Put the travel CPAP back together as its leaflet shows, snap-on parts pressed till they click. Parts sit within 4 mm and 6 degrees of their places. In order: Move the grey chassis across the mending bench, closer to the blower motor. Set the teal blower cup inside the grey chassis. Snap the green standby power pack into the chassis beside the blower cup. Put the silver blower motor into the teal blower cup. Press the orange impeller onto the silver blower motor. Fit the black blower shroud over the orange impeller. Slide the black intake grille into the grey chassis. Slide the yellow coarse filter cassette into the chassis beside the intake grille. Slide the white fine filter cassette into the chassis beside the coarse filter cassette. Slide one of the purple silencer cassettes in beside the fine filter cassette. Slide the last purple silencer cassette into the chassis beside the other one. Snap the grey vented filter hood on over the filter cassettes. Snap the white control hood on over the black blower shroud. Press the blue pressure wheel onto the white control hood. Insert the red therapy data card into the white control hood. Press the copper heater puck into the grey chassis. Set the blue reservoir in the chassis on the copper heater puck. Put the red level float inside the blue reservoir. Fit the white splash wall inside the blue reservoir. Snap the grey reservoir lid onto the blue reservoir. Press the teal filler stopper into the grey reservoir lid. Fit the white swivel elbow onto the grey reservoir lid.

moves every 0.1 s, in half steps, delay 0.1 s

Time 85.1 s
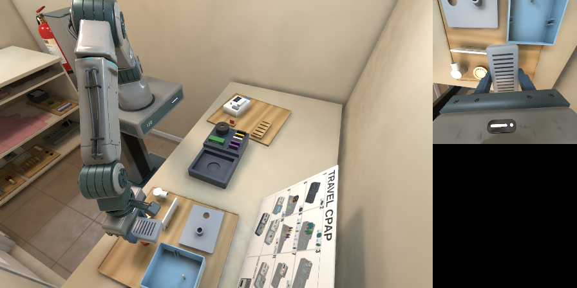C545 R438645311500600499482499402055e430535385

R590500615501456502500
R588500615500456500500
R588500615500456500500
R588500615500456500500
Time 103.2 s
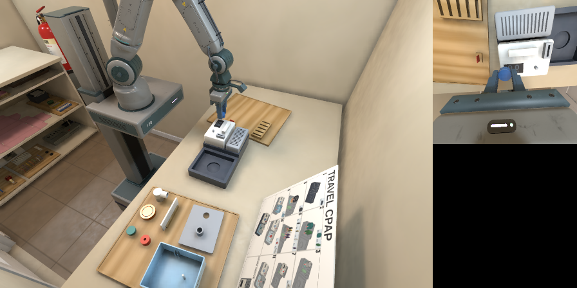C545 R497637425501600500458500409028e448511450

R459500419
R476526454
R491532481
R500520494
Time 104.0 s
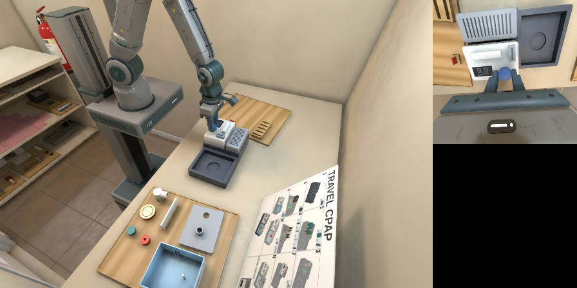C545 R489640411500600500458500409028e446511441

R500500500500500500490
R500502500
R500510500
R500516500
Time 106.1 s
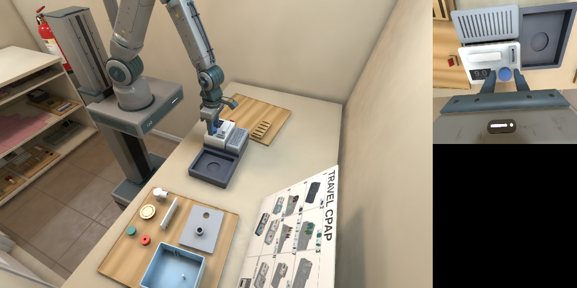C545 R489644411500600499459499409039e449513441

R500500500500500500500
R500488500
R500466500
R507454510500502500500
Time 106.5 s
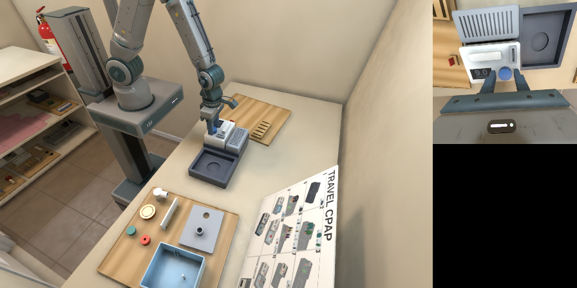C545 R489643411500600499459499409039e449513441

R518460532500504500500
R536482564500508500500
R554502596500512500500
R565516616500514500473
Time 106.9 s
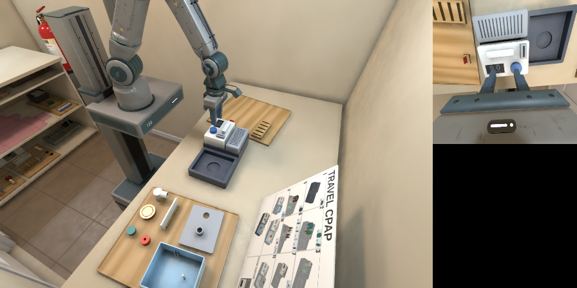C545 R493636417500600499456500410039e445510446

R570520626500514500500
R563538614500512500500
R552568594500510500500e568548555
R534586562500508500500
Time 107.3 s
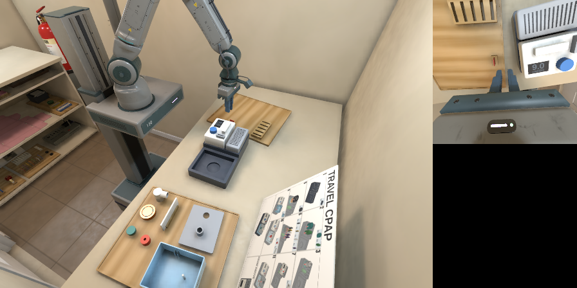C545 R507641441500600499448499415012e453514457

R515584529
R502560507
R497530497
hold
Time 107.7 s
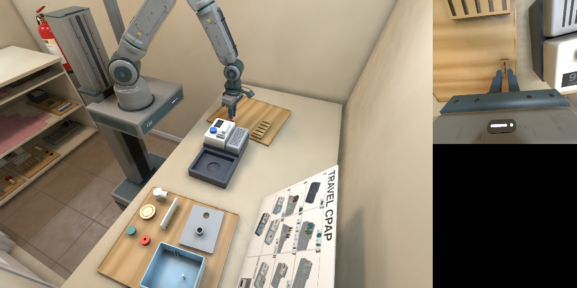C545 R511657449500600499445499417012e465524462

hold
R501500498
R501504498
R500516500502500501500
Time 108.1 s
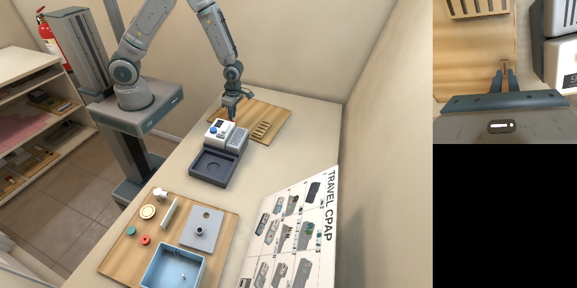C545 R511657449500600499445499417012e466524461

R500530500
R501538498
R501536498501500498500
R501522498
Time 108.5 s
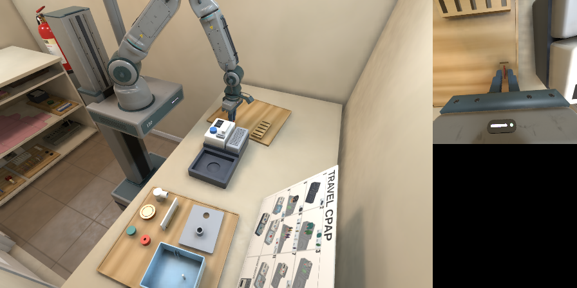C545 R511663449500600500445500417012e469527460

R500508500500500500488
hold
hold
hold
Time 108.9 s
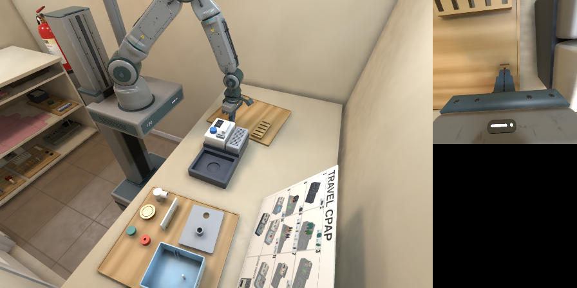C545 R511665449500600500445500416001e471529460

R501494498
R500472500
R501444498
R498408493
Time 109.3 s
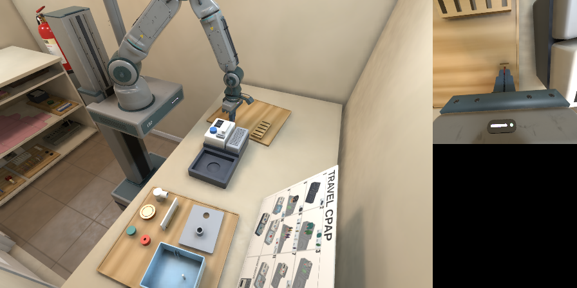C545 R511663449500600500445500417001e470528460

R493388479
R484394448500496500500
R475416414500490500500
R469436389500488500500
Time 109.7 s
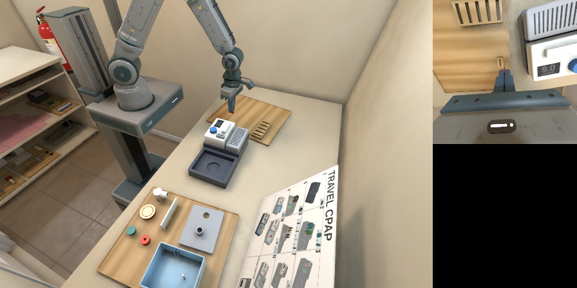C545 R509641442501600500446500416001e456516459

R467444382500488500500
R465446382499488502500
R465452382499488502500
R467478389500490500500
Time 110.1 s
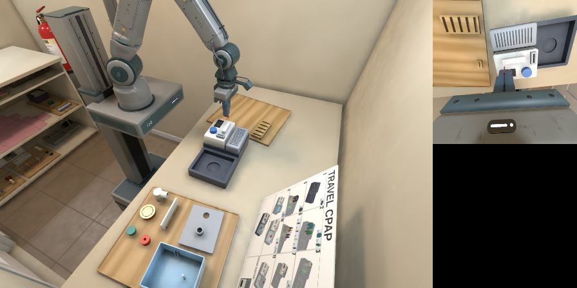C545 R502630418500600500454500411001e446510448

R472510402500492500500
R484540439
R495552476
R501542498
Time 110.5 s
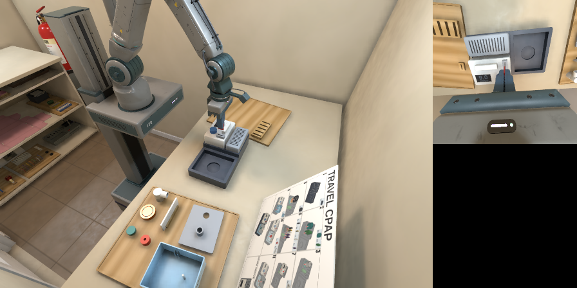C545 R497633402500600500458500409001e446511440

R499522502
R499508502
R499504502
hold
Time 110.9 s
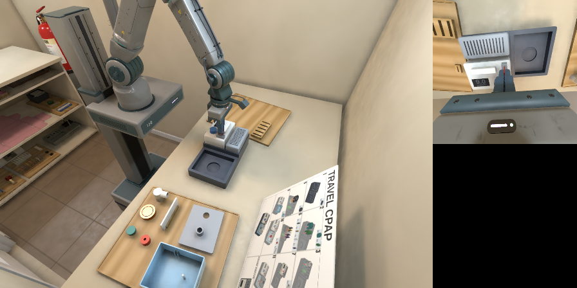C545 R497637402500600500458500409001e450514438

hold
R500500500
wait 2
R498500499500498500500
R498502499
R498504499
R500504500
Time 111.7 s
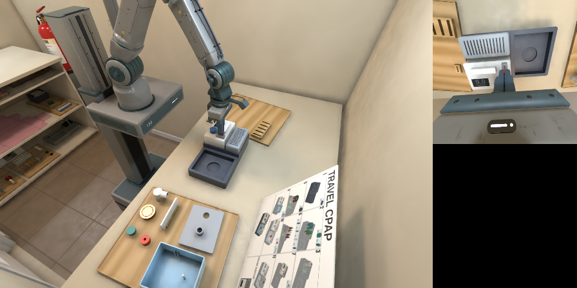C545 R497638402500600500459500409001e450514438

R500506500
R502506499
R502504501
R501500502
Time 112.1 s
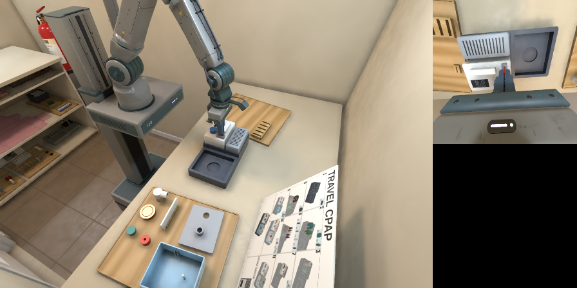C545 R497639402500600500459500409001e451514438

R499502502498500499500
R498502501
R496500499
R499500498
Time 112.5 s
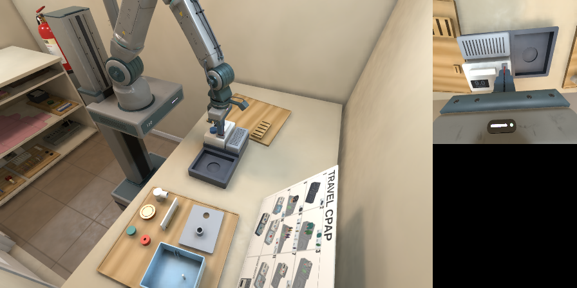C545 R497639402500600499459499409001e451514438

R501502498
R502508499
R500514500
R500516500
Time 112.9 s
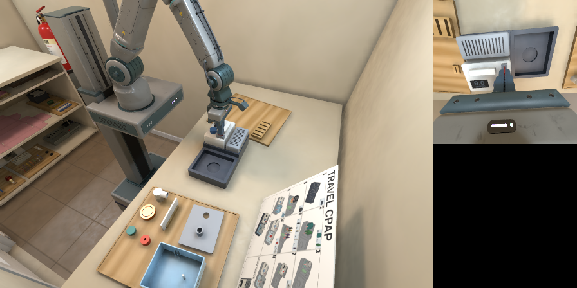C545 R497639402500600499459499409001e451515438

R500512500
hold
hold
R500502500500500500512
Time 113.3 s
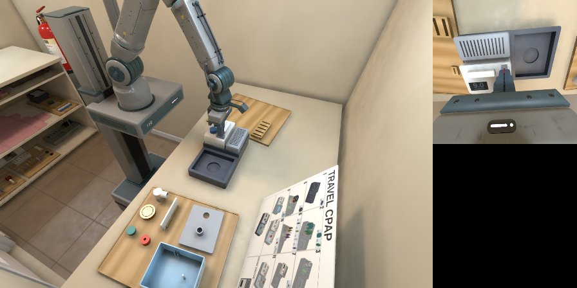C545 R497642402500600499459499409001e452515437

hold
hold
hold
R498486499
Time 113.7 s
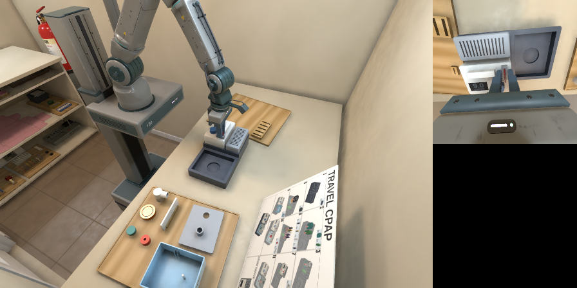C545 R497642402500600499459499409013e453516437

R500460500
R494428492e459472521
R483406480500498500500
R462424458500492500500
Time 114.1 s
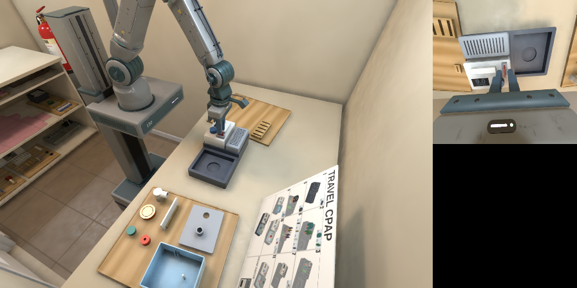C545 R496635402500600499459499409013e448513439

R437474430500484500500
R420520408500478500540
R414538402500478500540
R413540404500478500531
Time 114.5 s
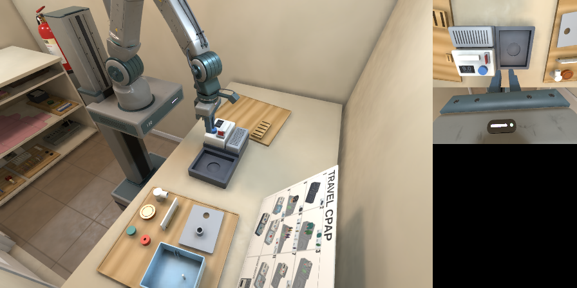C545 R485627389500600499468499405031e440509436

R413540404500478500500
R413540404500478500500
R413538404500480500500
R415538405498480499500
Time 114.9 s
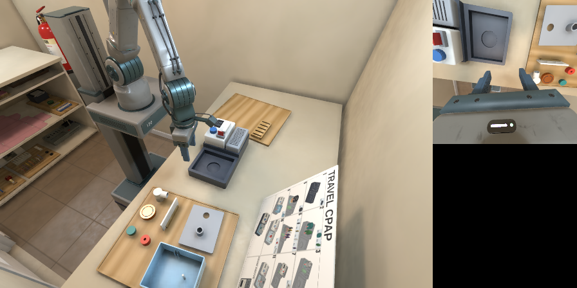C545 R467635370500600500483500402062e438512422

R415538405498480499500
R415538405499478502500
R413538404499478502500
R420548410498480499500
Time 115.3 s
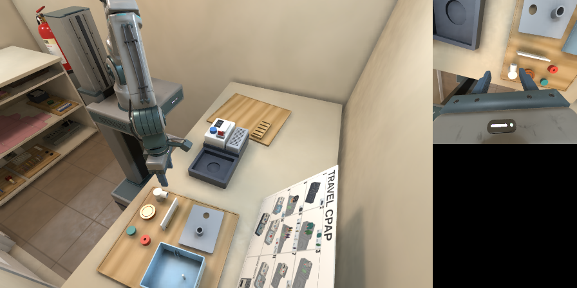C545 R452642353500600500495500400062e433518407

R429564421498484499500
R449574444498488499500e487554430
R475572472
R492552491
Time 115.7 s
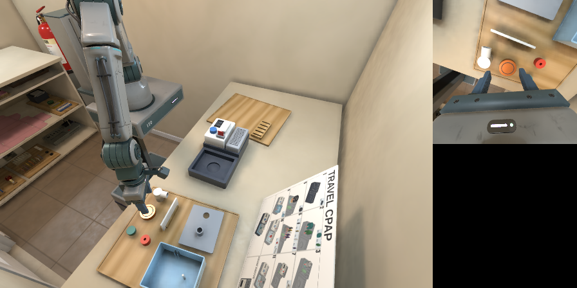C545 R436653336500600500508500400062e428528391

R500524500
hold
R501500502500500500500
hold
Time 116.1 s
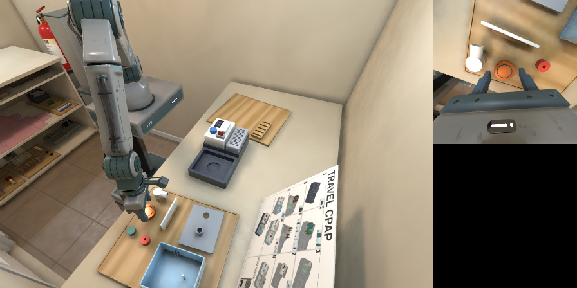C545 R434662334500600499510499400062e428532386

R500504500
R498518499
R498532501
R499528502
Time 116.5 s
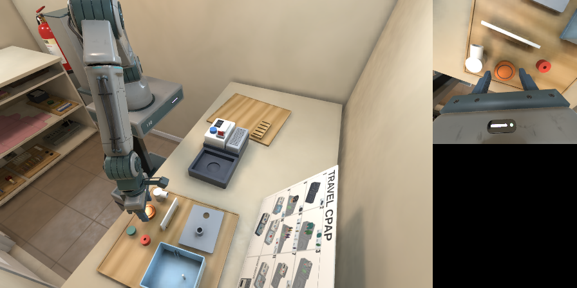C545 R434663334500600499510499401062e428533386

R500512500500500500485
hold
hold
hold
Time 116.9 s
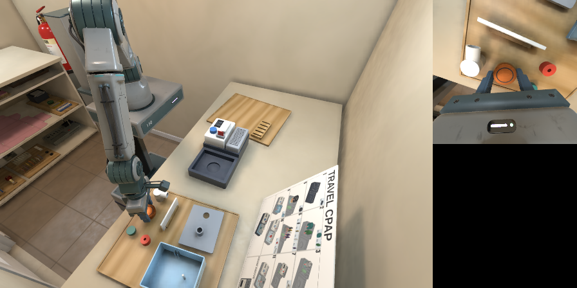C545 R434667334500600499510499401051e428535384

R500496500
R500474500
R503446503
R516416515500502500500
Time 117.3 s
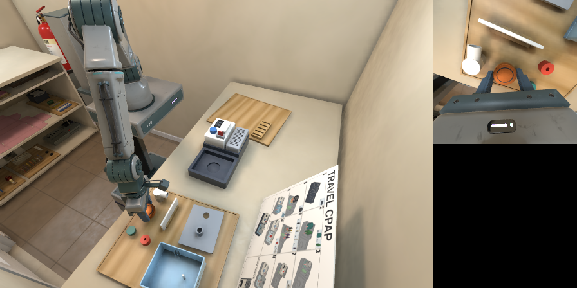C545 R434664334500600499510499400051e428534385

R535404531500508500500
R562426553500518500500
R585458574502524501500
R596478586502528501500
